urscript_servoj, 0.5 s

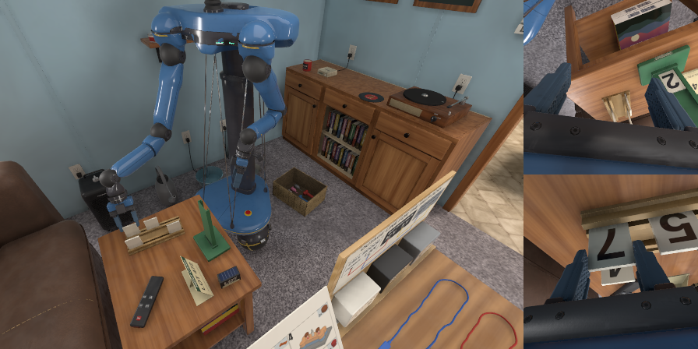R joints -1 26 63 21 -74 -57, 646 -130 79, 25 34 -90, -81 58 -1, 55. L joints -1 -46 143 6 -73 -57, 259 188 160, 41 -11 -90, 79 54 29, 94. Torso joints 528. Base. Camera 1008 686 959, -69 -33 -65, -44 90 0
servoj([-0.0189, 0.4555, 1.0916, 0.3601, -1.2864, -0.9872]) # right
rq_move(106) # right
servoj([-0.0240, -0.7976, 2.5038, 0.1097, -1.2767, -1.0014]) # left
rq_move(0) # left
set_torso([0.528])
set_base([0.000, 0.000, 0.0000])

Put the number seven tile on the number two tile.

servoj([-0.0522, 0.4264, 1.4500, 0.2986, -1.5475, -0.7233]) # right
rq_move(142) # right
servoj([-0.0213, -0.7986, 2.5041, 0.1111, -1.2759, -1.0042]) # left
